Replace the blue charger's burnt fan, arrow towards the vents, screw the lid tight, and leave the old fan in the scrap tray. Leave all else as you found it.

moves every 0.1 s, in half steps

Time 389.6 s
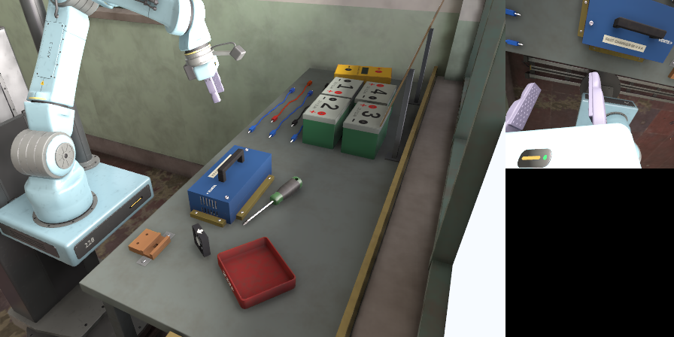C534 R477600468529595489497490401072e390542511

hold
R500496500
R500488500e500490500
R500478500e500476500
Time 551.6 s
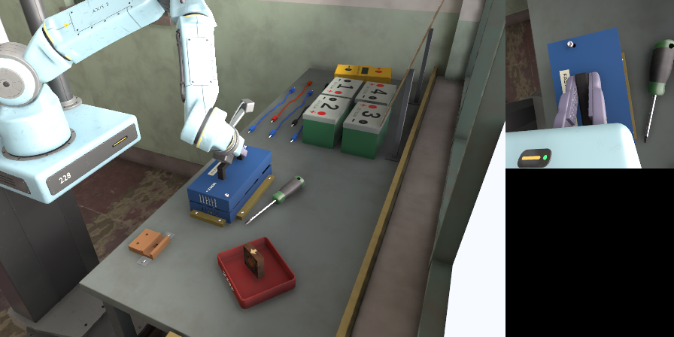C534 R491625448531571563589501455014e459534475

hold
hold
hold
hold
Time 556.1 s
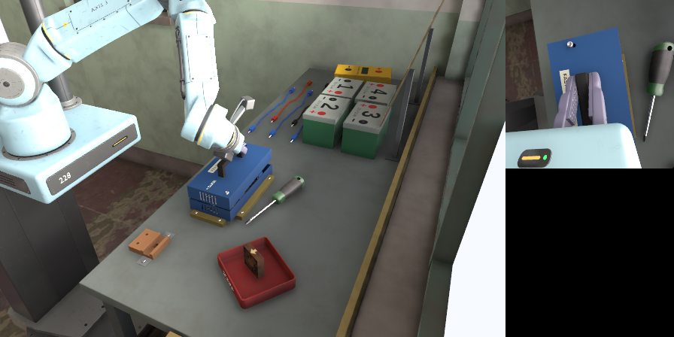C534 R491623448531571563590501455014e458533475

R499462498
R499456498500500500500
R502454496508500507500
R504450495518500514500e494478472
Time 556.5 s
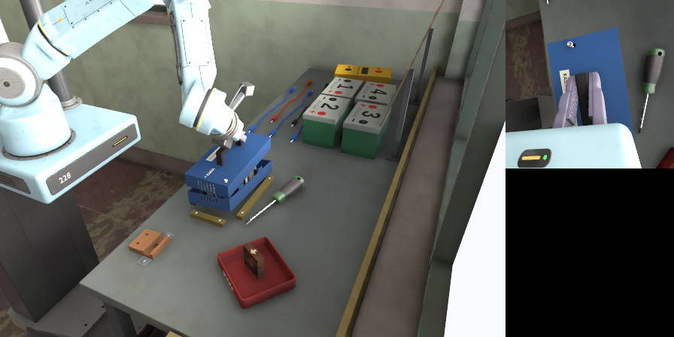C534 R492614448529570565589504455014e455526475

R505454494525500519500e503494468
R505460494528500519500e507504464
R504472492528500519500e511512461
R504480492525500519500e510514464
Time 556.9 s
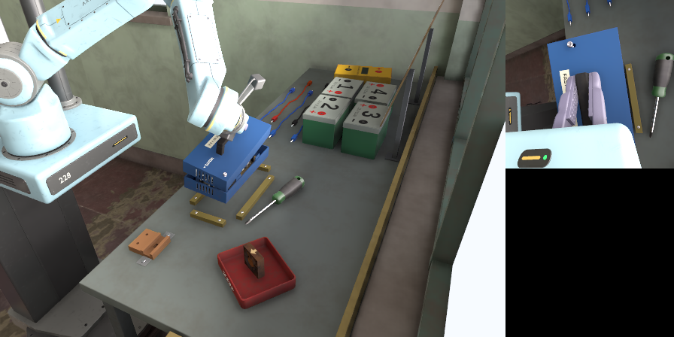C534 R492606447520559578587526458014e457526467

R504488495517500512500e509514475
R502494499511500507500e507512489
hold
hold
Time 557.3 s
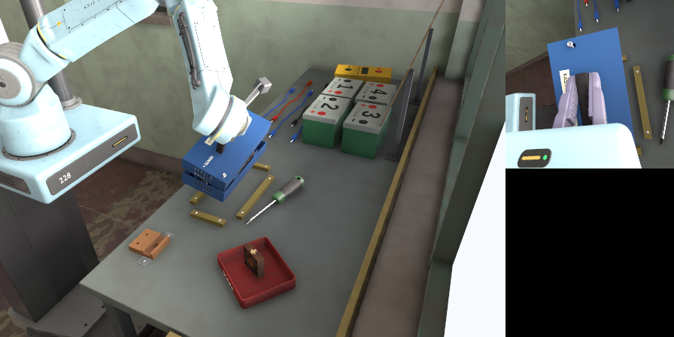C534 R493604446517552583585535461014e458529464

hold
R499502498
R499508498498500497500
R497512500495500494500
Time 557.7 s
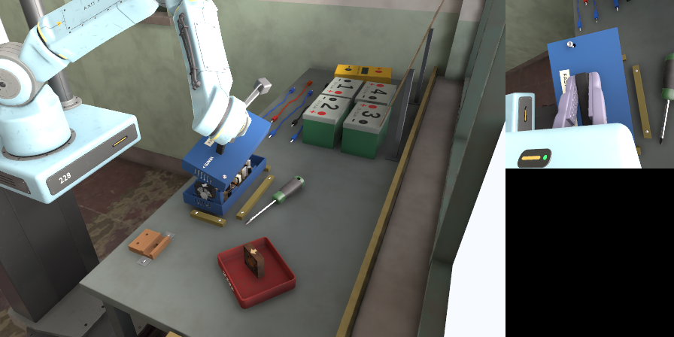C534 R493605446517553583586534461014e458529464

R497514502494500492500
R497516500494500492500
R497520500493500491500
R496520501493500491500
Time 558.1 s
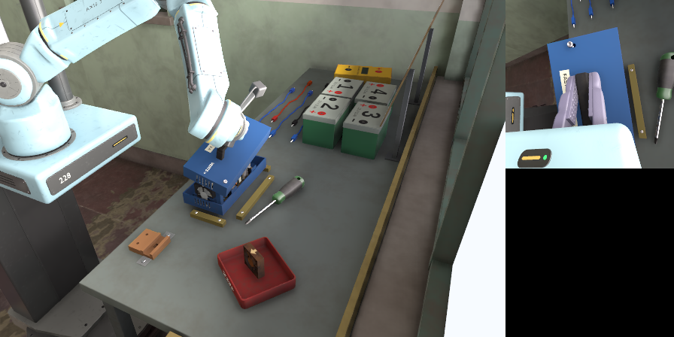C534 R492608446521556581588526459014e459531467

R496520501493500491500
R497518500494500489500
R497516500495500491500
R496516501495500494500
